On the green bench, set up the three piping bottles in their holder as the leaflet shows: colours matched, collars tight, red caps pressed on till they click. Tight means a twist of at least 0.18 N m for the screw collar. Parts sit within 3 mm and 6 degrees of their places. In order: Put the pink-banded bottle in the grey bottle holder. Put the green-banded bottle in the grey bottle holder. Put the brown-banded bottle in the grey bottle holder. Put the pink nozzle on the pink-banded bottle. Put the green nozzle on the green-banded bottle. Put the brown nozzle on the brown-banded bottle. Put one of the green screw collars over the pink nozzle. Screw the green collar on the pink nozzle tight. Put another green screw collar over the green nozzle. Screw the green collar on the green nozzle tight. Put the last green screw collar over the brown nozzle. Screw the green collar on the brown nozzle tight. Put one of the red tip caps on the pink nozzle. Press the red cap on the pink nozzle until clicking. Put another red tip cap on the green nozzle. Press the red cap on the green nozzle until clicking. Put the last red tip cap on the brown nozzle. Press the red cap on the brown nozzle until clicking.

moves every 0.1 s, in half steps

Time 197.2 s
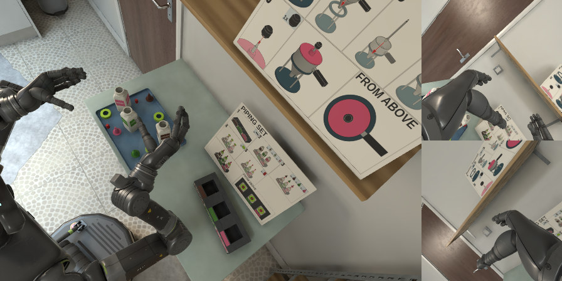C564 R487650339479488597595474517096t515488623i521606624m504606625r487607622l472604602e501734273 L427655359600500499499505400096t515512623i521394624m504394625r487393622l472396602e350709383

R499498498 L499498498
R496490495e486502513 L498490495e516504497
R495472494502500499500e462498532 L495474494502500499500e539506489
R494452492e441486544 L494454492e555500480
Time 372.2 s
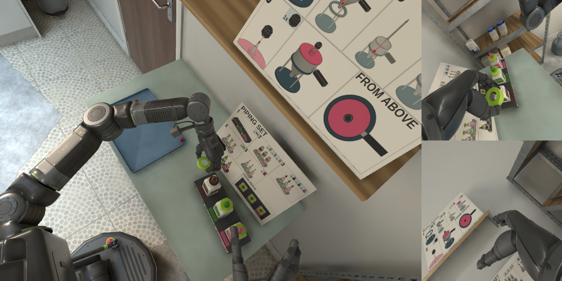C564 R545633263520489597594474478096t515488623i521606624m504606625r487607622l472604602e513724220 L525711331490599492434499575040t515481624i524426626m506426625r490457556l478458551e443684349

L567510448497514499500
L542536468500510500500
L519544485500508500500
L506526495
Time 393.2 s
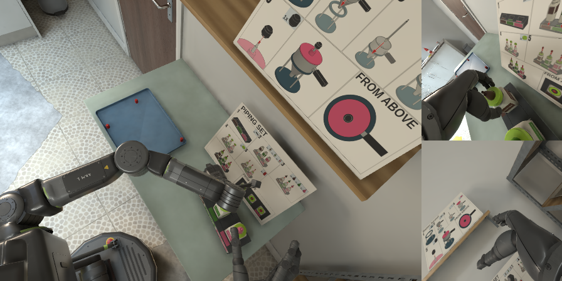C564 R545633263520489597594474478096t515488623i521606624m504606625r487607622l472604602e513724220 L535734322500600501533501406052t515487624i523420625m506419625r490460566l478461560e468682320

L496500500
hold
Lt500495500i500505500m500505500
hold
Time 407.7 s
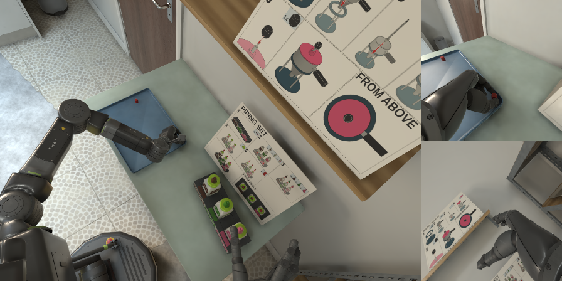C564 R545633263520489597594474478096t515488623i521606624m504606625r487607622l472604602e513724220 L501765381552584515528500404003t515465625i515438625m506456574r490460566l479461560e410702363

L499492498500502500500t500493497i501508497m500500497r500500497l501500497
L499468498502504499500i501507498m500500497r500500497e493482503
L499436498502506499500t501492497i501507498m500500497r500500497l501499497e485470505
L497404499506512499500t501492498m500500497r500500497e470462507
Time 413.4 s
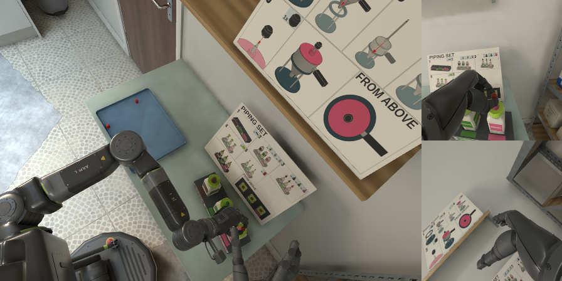C564 R545633263520489597594474478096t515488623i521606624m504606625r487607622l472604602e513724220 L556720279556580481440524424002t516464624i516439625m506455563r490457556l478458551e463684329

L503496507468500526500
L502498505469500523500
L502500504472500521500
L499504503484500514500
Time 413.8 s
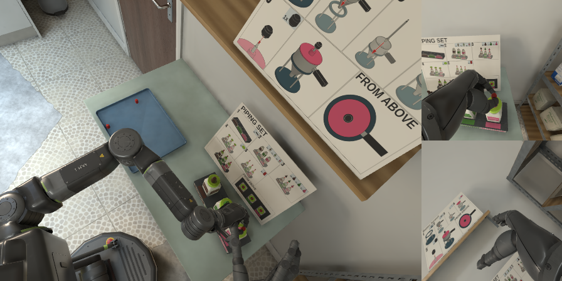C564 R545633263520489597594474478096t515488623i521606624m504606625r487607622l472604602e513724220 L557720279544583465438500422002t516464624i516439625m506455563r490457556l478458551e462684330

L498506501
L498506501
hold
hold
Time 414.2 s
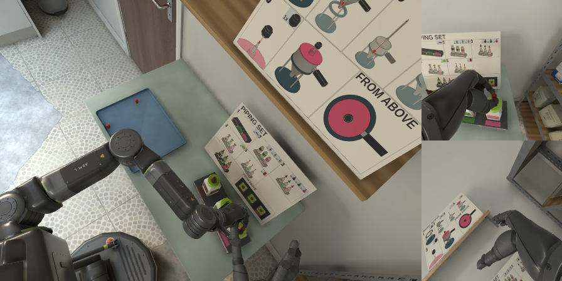C564 R545633263520489597594474478096t515488623i521606624m504606625r487607622l472604602e513724220 L557722279543583464438498422002t516464624i516439625m506455563r490457556l478458551e462685330

hold
Lt500496499i500504499
Lt499500500i500501500
L497496499500502500500t500501500i500499500
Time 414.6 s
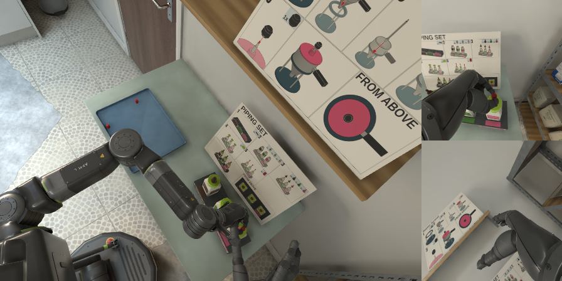C564 R545633263520489597594474478096t515488623i521606624m504606625r487607622l472604602e513724220 L557722279543583464438498422003t516465625i516439625m507455563r490457556l478458551e462685330

Lt500502500i500498500
Lt500502500i500498500
L498496501t500503500i500497500
L497486499t500508500i500493500m500502503r500502503l500501503
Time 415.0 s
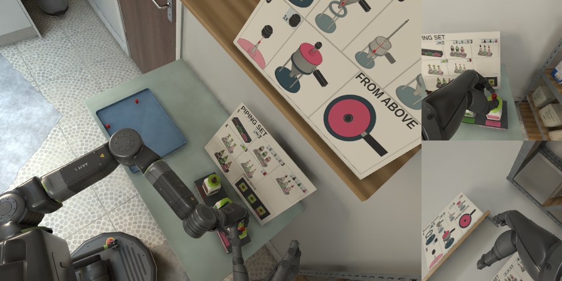C564 R545633263520489597594474478096t515488623i521606624m504606625r487607622l472604602e513724220 L557721279543583464437498422008t516468625i516436625m507455563r490457556l478458551e462685330

L497474499t500508500i500494500m500501504r501503504
L502468499509500509500i499497500m500502507r500502506l501502506
L504470498517500519500m500500506l501501503e517458464
L500476489524500524500m500500506l500500503
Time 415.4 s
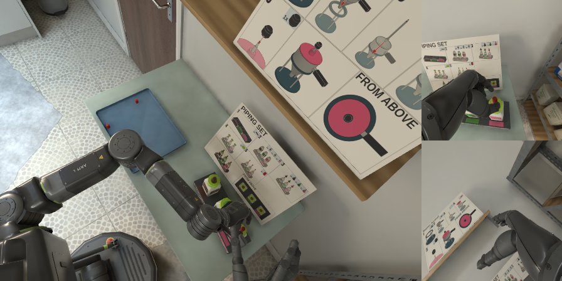C564 R545633263520489597594474478096t515488623i521606624m504606625r487607622l472604602e513724220 L557716279536588470437499422016t516475624i515431625m507457571r490460562l478460556e463681327

L490484478525500526500t499501500m500500502r500500502l500500502
L485492472525500526500m500500502r500500502
L486498473522500525500m500499502r500500502
L490508483514500516500r500500502l501500501
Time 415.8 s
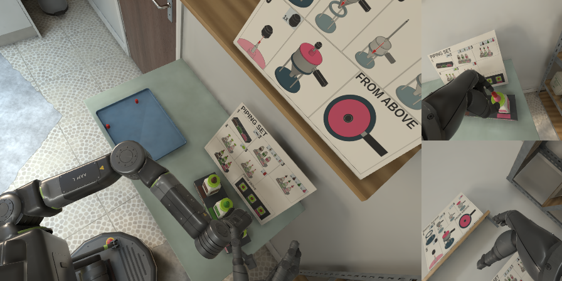C564 R545633263520488597594474478096t515488623i521606624m504606625r487607622l472604602e513724220 L555716275520597484437500422017t515476624i515431625m507457574r490460565l478460558e468675316

L494514492
L498518501501500502500
L499518503l500501501
L499522503
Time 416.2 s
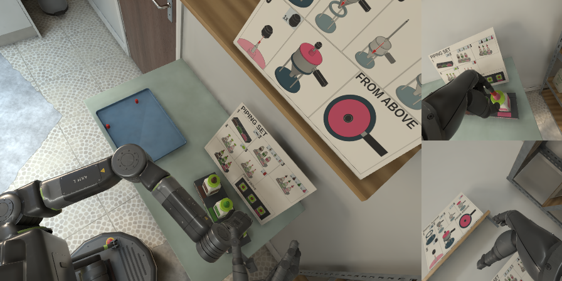C564 R545633263520489597594474478096t515488623i521606624m504606625r487607622l472604602e513724220 L555718275519597485437501422016t515476624i515433624m507456574r490460566l479461559e469675314

L501526502i500498501
L503528501i499496502
L503530501
L498530501i499493502
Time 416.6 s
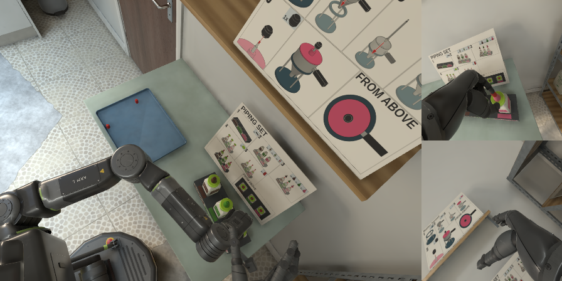C564 R544633263520489597594474478096t515488623i521606624m504606625r487607622l472604602e513724220 L555718275521597486437502422014t515476625i516437624m507456574r490460566l478461560e469676314

L494532501i499491503
L493532499i498489503
L495532494i498489503
Li498488502
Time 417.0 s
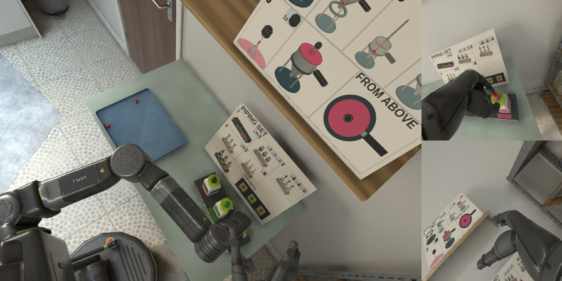C564 R544633263520488597594474478096t515488623i521606624m504606625r487607622l472604602e513725220 L555718275521597486437503422016t515476625i516434625m507456574r490460566l478461560e469676315

Li498488502
Li498489502
Li498489502
hold
Li497489501
hold
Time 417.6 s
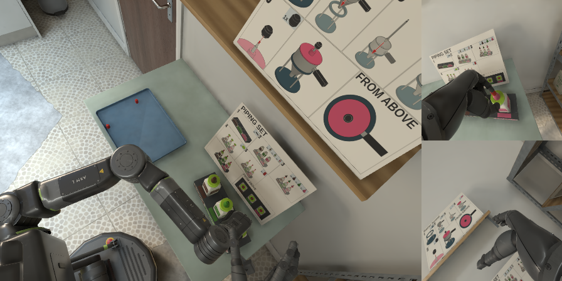C564 R544633262520488597594474478096t515488623i521606624m504606625r487607622l472604602e513724220 L554718274521597487437503422017t515476624i515432625m507456574r490460566l478461560e469676314

Li498489501
L499532503496500506500
L497522503i498489502
L497508503
L497496503e498494501
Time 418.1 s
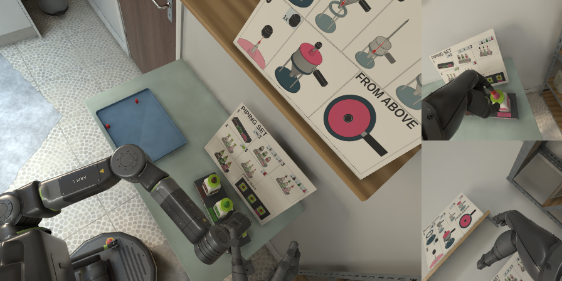C564 R545633262520488597594474478096t515488623i521606624m504606625r487607622l472604602e513724220 L554718274520597486437502422019t515476624i514428626m507456574r490460566l478461560e469676314

L500488504e496486500
L501486508i499494500e497488499
L505488511i500503499
L507494516i501508499
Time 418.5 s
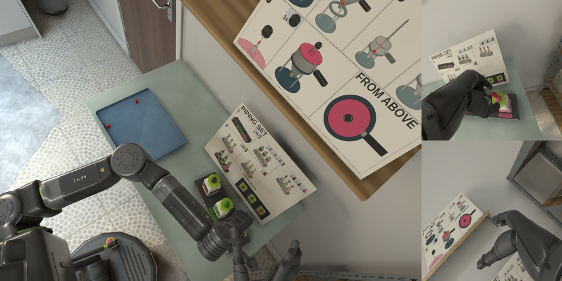C564 R545633263520489597594474478096t515488623i521606624m504606625r487607622l472604602e513724220 L555716276519597485437500422021t515476624i514424626m507456574r490460566l478461560e469674314

L512504521i501508499
L511514519
L508524514i501503500
L503526507
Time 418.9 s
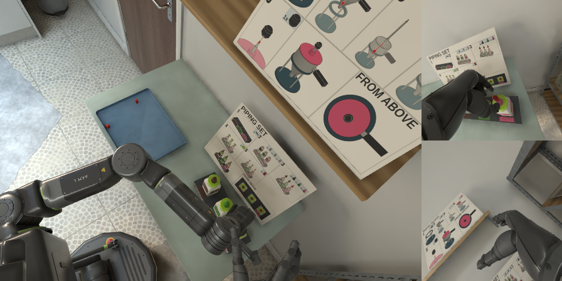C564 R545633263520489597594474478096t515488623i521606624m504606625r487607622l472604602e513724220 L558719279519597485437500422018t515476625i515430626m507456574r490460566l478461560e469676315

L501522502
L497514499
hold
hold
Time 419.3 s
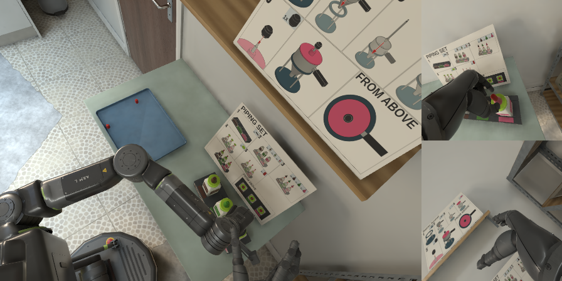C564 R545633263520489597594474478096t515488623i521606624m504606625r487607622l472604602e513724220 L558722279519597485437500422018t515476625i515431626m507456574r490460566l478461560e469678315

hold
Lt500496500i500506500
Lt500495500i500507500
Lt500495500i500507500
Lt500495500i500507500
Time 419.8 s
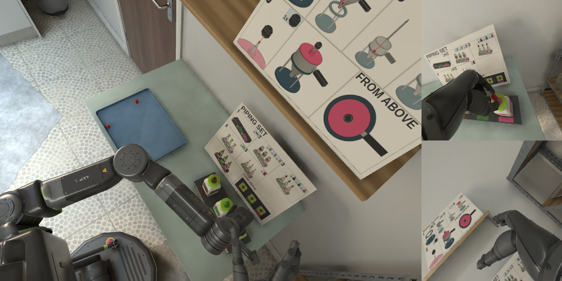C564 R545633263520489597594474478096t515488623i521606624m504606625r487607622l472604602e513724220 L558722279519597485437500422009t515471625i515438626m507456574r490460566l478461560e469678315

Lt500495500i501507500
Lt500495500i501507500
Lt500497500
Lt501496499i501507498m500500499l500500499
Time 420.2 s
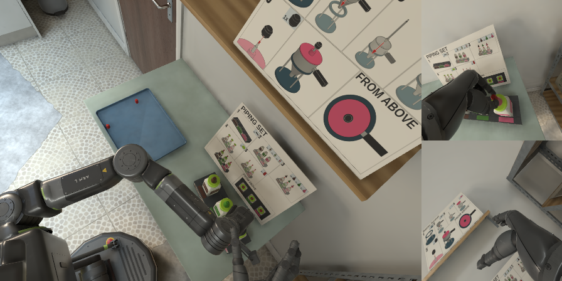C564 R545633263520489597594474478096t515488623i521606624m504606625r487607622l472604602e513724220 L558722279519597485437500422004t515469625i516442627m507456574r490460566l478461560e469678315

Lt501491497i502510496m500500497r500500497l501500498
Lt501490497l501499497
Lt501488497i502511497m500500497r500500497
L498492501i501511497m500500497r500500497l501500497
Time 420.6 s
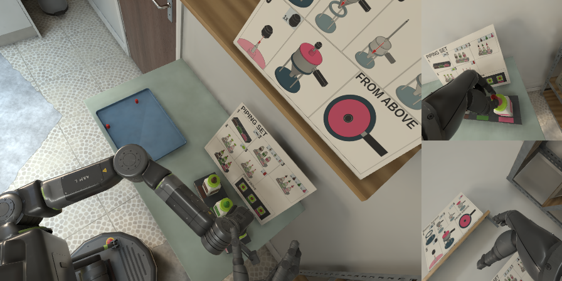C564 R545633263520489597594474478096t515488623i521606624m504606625r487607622l472604602e513724220 L558722279519597485437500422003t515467625i517443626m507456571r490460563l479460557e469678315

L498486501m500500497r500500497l500500498
L498484501
L496486500m500500497r500499497l500500498
L496490500
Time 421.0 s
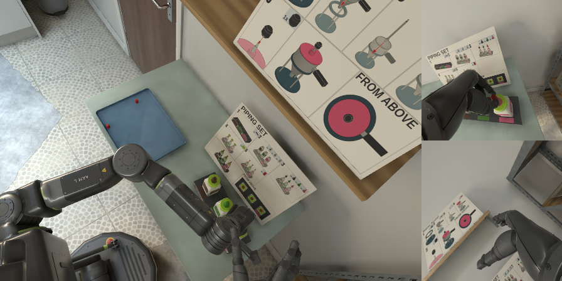C564 R545633263520489597594474478096t515488623i521606624m504606625r487607622l472604602e513724220 L558720279519597485437500422003t515468625i516443626m507456567r490460559l479460554e469677315

Lm500500497r500499497l500499498
hold
Lm500500497r500499498l500499498
hold
L498504501
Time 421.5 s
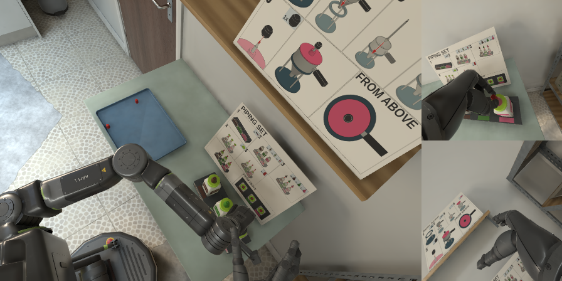C564 R545633263520489597594474478096t515488623i521606624m504606625r487607622l472604602e513724220 L558719279519597485437500422003t515468625i516443626m507456563r490458556l478459551e469677315

L498510501m500499499r500498499l500499499
L498512501
L497510499
hold
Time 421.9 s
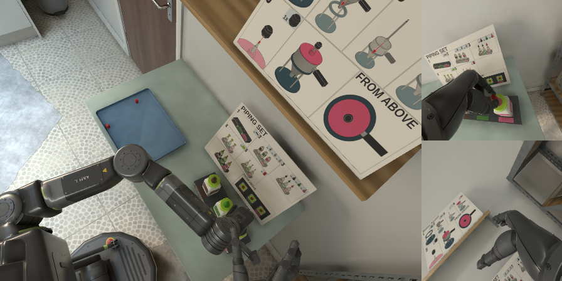C564 R545633263520489597594474478096t515488623i521606624m504606625r487607622l472604602e513724220 L558722279519597485437500422003t515468625i516443626m507455563r490457556l478458550e469678315

hold
Lt501491497i502510496
Lt501496499i501505499
Lt500501500i500499500
L495494502
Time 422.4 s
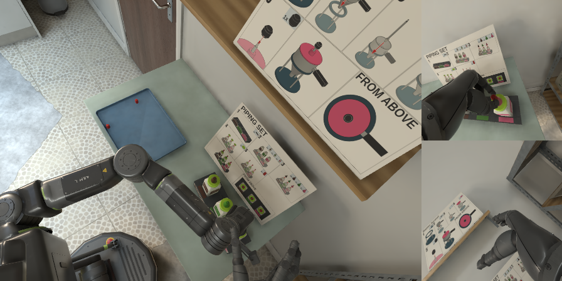C564 R545633263520489597594474478096t515488623i521606624m504606625r487607622l472604602e513724220 L558722279519597485437500422005t515469625i516442627m507455563r490457556l478458550e469678315

L486474508t500502500i500498500
L476456520501498497500t500502500i499498500
L453464537500490496500t500503500i499496500e473472543
L430490554500484496500t500508500i499490499m500502503r500502504l501501504
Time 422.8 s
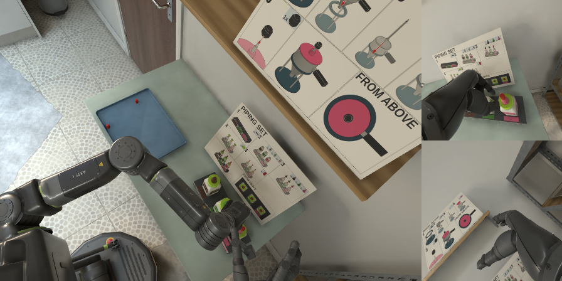C564 R545633263520488597594474478096t515488623i521606624m504606625r487607622l472604602e513724220 L552716283521597486440501420010t515472625i515439627m507455563r490457556l478458551e467675320

L411510566500478496500i499490499m500501503l500501503
L406520573500476496500t500503499i500493499m500501507r500502507l501502505
L402524575498474495500m500500504r500501504l500501502e441510579
L401526573498474495500t500498500r500500504l500500502e437508574
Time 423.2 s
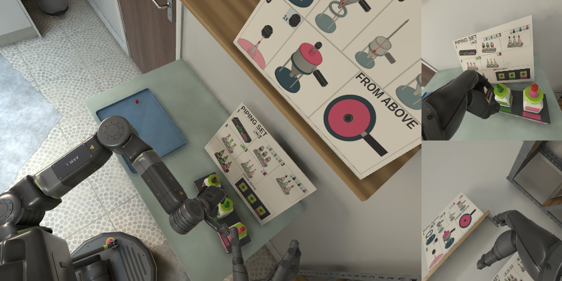C564 R545633263520489597594474478096t515488623i521606624m504606625r487607622l472604602e513724220 L534720297527596489454503411018t515476624i515431625m507456569r490459563l478460555e456675335

L401526573500476496500t500499500m499500502r500500502l500500502e433506570
L401526573500476496500r500500502
L401526573500474496500m500500502r500500502l500500502
L401526573500474496500m500500502l500500502
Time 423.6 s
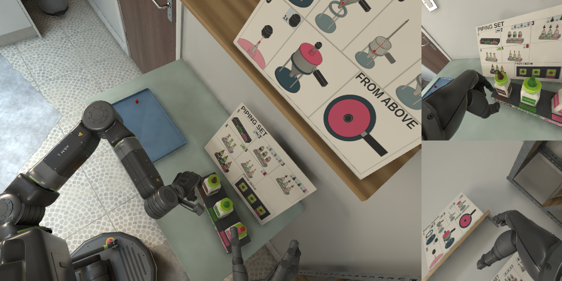C564 R545633263520489597594474478096t515488623i521606624m504606625r487607622l472604602e513724220 L516725311533594494469505405017t515476624i515430625m506457571r490459565l478460558e443677348

L403526572500474496500m500500502r500501501e423518552
L403524572500474496500m500500502e414516552
L405524571500474496500m500500502l501501501e414514543
L401524573500474496500
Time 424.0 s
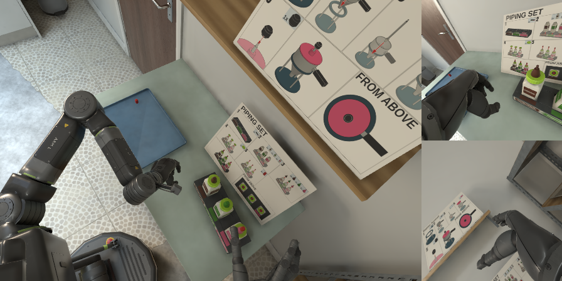C564 R545633263520489597594474478096t515488623i521606624m504606625r487607622l472604602e513724220 L497730326537593500486505401017t515476624i515430625m506457573r490460566l479461560e426680358

L405526571499476494500
L403524572499476494500
L405524571500474496500
L404524570500474496500e389522513
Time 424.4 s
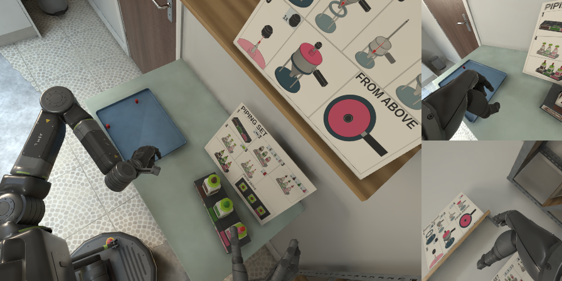C564 R545633263520489597594474478096t515488623i521606624m504606625r487607622l472604602e513724220 L479735340540591506503505400017t515476624i515430625m506457574r490460566l479461560e406686364

L404524570500474496500e383522504
L406522569501476493500e376522497
L404524570501474493500e370526488
L404524570501474493500
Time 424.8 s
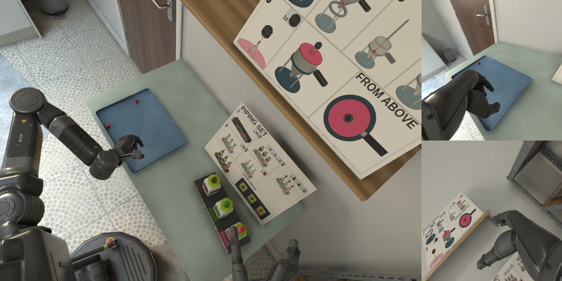C564 R545633263520489597594474478096t515488623i521606624m504606625r487607622l472604602e513725220 L461740354543589513520504402017t515476624i515430625m506457574r490460566l479461560e382691363

L405522571500474496500
L404524570500476496500
L404524570500476496500e382516448
L406524569501476493500e391516444
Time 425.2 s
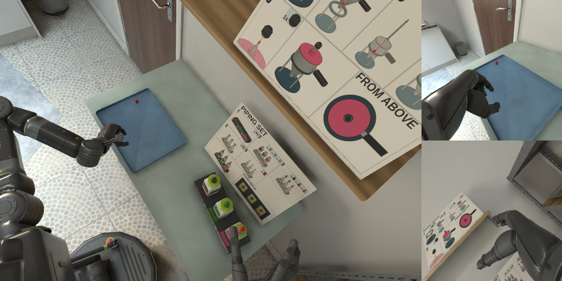C564 R544633263520489597594474478096t515488623i521606624m504606625r487607622l472604602e513724220 L442745369543588520536503407017t515476624i515430625m506457574r490460566l479461560e358694355

L407524571501474493500e403518441
L406522573501474493500
L408524568499474494500
L411528564500476496500
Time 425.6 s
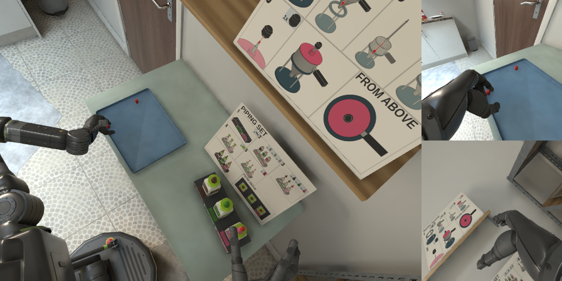C564 R544633263520489597594474478096t515488623i521606624m504606625r487607622l472604602e513724220 L424750383543586527551501414017t515476624i515430625m506457574r490460566l479461560e341696343

L426532555500480496500
L448534541500484496500
L472524521
hold
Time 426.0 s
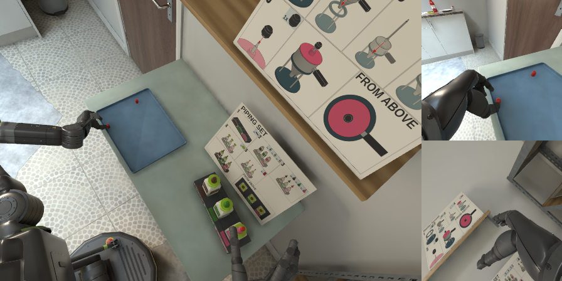C564 R544633263520489597594474478096t515488623i521606624m504606625r487607622l472604602e513724220 L414756390543585531559500419017t515476624i515430625m506457574r490460566l479461560e335696338

hold
L501496497
hold
L503508501
L509528505
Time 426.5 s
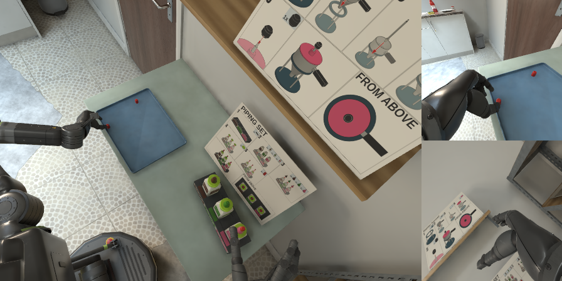C564 R544633263520489597594474478096t515488623i521606624m504606625r487607622l472604602e513724220 L414757390543585531559500419017t515476624i515430625m506457574r490460566l479461560e335696338

L514544507
L514544507
L511532504
L505516502
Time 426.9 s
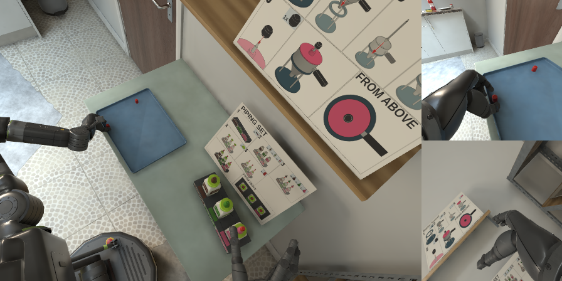C564 R545633263520489597594474478096t515488623i521606624m504606625r487607622l472604602e513724220 L417765391543585531559500419017t515476624i515430625m506457574r490460566l479461560e340695343

hold
hold
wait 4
L503498497
hold
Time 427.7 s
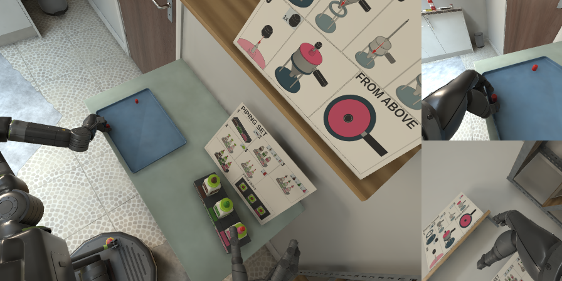C564 R544633263520489597594474478096t515488623i521606624m504606625r487607622l472604602e513724220 L417766392543585531559500419017t515476624i515430625m506457574r490460566l479461560e340695343

hold
hold
Lt500498500i500503500
Lt500496500i500505500
Lt500496500
